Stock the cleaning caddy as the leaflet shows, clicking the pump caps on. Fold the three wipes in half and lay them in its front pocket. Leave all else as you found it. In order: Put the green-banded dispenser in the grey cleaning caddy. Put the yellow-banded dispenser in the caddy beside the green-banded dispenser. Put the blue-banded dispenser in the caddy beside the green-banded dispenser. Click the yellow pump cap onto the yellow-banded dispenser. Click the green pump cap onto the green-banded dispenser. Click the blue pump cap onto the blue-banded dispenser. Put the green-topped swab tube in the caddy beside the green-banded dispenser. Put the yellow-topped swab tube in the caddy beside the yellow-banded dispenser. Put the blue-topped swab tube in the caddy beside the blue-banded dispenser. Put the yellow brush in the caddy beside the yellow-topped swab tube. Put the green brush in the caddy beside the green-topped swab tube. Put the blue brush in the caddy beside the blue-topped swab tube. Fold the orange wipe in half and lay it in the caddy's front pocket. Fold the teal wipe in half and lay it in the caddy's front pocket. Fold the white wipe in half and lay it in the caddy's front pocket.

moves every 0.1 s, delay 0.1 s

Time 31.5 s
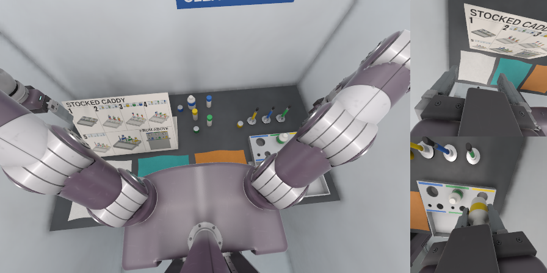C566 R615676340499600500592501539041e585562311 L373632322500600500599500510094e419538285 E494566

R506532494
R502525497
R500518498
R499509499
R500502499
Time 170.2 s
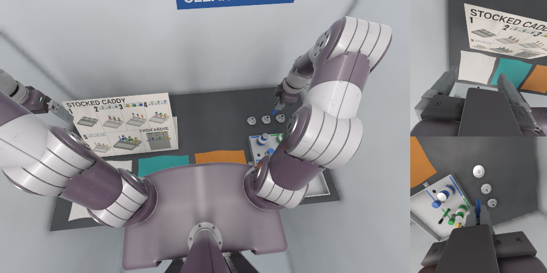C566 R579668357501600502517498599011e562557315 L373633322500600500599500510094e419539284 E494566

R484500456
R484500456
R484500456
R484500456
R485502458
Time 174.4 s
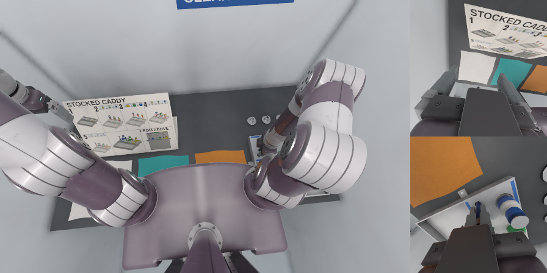C566 R565699316499600500518501598011e561572308 L373633322500600500599500510094e419539285 E494566

R500505499
R500505499
R500500499
R501499500
hold
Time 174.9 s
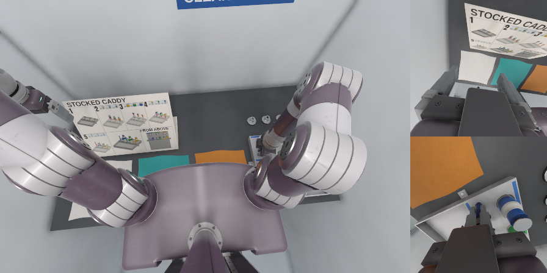C566 R564700317500600500518500598011e561574308 L373633322500600500599500510094e419539285 E494566

hold
R500500499
hold
R500500499500500500517
hold
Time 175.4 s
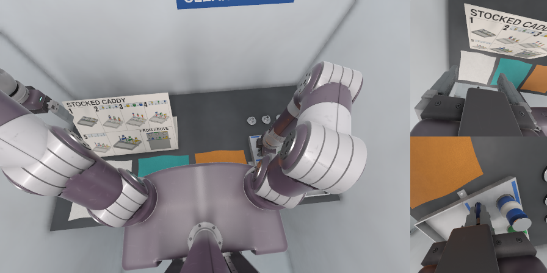C566 R565700317500600500518500598011e561574308 L373633322500600500599500510094e419539285 E494566

hold
hold
hold
hold
hold
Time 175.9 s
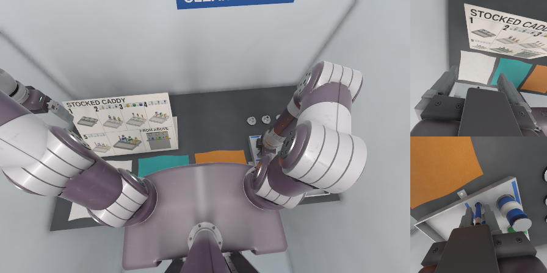C566 R564700317500600500518500598028e561574308 L373633322500600500599500510094e419539285 E494566

R501492500
R501484500
R500476499
R500470498
R501464498e500464500 Le500500500
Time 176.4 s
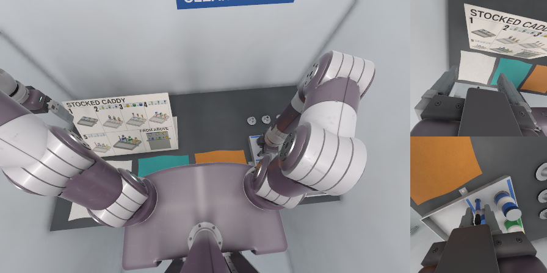C566 R564692317500600500518500598028e560567307 L373633322500600500599500510094e419539285 E494566

R501460499e499461499 Le500500499
R498460500e493464488 Le500500499
R494465502500499500503
R482478507500497500500
R469491513499496500503
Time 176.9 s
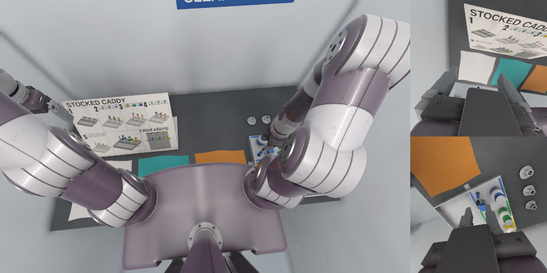C566 R563673317500600501517499599031e557548301 L373633322500600500599500510094e419539284 E494566

R463497516499495500500
R461499517500494501503
R461500518500494501500
R461500517500495501503
R460499516500495502500
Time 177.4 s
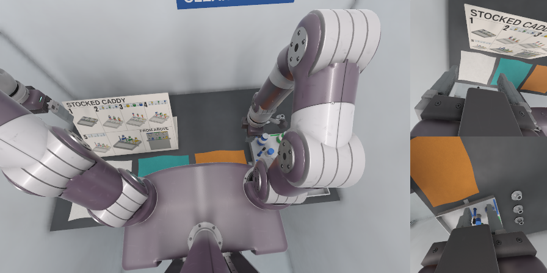C566 R542671327501600500507500600040e543547305 L373633322500600500599500510094e419539284 E494566

R460499516501494502500
R460500517501494501500
R461500517500494501505
R464499515500495502500
R469499513500496502500
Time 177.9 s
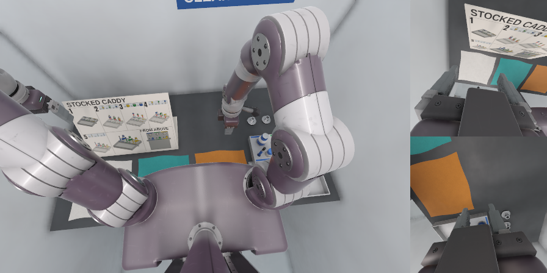C566 R521671337501600500496500600045e530550309 L373633322500600500599500510094e419539285 E494566

R476500510501496501500
R484500506
R492499502500499501500
hold
hold
